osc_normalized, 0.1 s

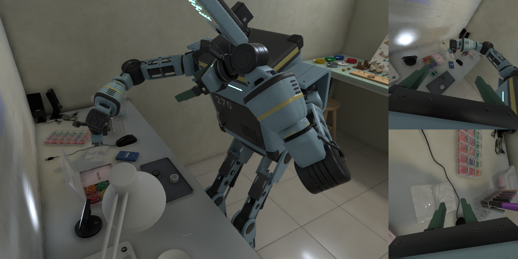R 544 -450 73, -6 -59 -81, -34 -75 57, 36. L 400 93 480, 26 -81 -52, -86 -44 25, 110. Base. Camera 845 686 763, -53 -68 -50, -79 61 1

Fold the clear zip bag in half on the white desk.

[-0.004, 0.013, -0.010, 0.092, -0.052, -0.023, 0.35, 0.000, 0.000, 0.000, 0.000, 0.000, 0.000, -1.00, 0.000, 0.000, 0.000]
